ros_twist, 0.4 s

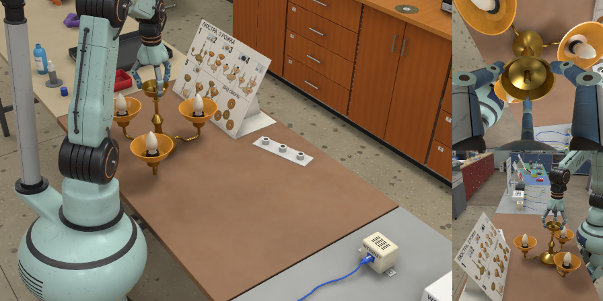R 378 222 248, 0 0 -100, 59 -81 -1, 76, tips 0 -46 146, 40 22 146, -40 23 146. Base. Camera -629 -1047 1150, 59 56 -58, 69 -72 0

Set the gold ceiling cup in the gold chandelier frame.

twist: {linear: {x: 0.000, y: 0.000, z: -0.033}, angular: {x: 0.00, y: 0.00, z: 0.00}}
gripper: {position: 0.062}
thumb: {thumb_x: 0.000, thumb_y: 0.000, thumb_z: 0.000}
index: {index_x: 0.000, index_y: 0.000, index_z: 0.000}
middle: {middle_x: 0.000, middle_y: 0.000, middle_z: 0.000}
cmd_vel: {linear: {x: 0.000, y: 0.000}, angular: {z: 0.000}}
